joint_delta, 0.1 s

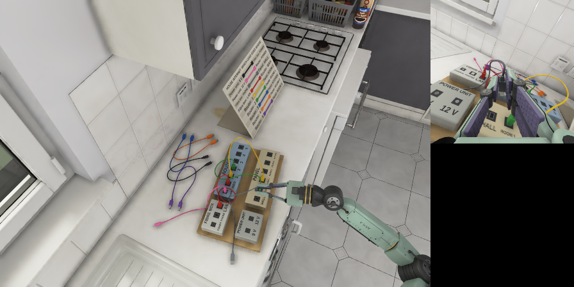R joints 107 78 -69 97 -65 35 -56, 716 -442 154, 99 10 -13, 14 -91 38, 12. Torso joints 610. Base. Camera 626 153 1197, 25 -57 -79, -94 -33 -6

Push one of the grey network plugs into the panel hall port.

R519534432504496458679488
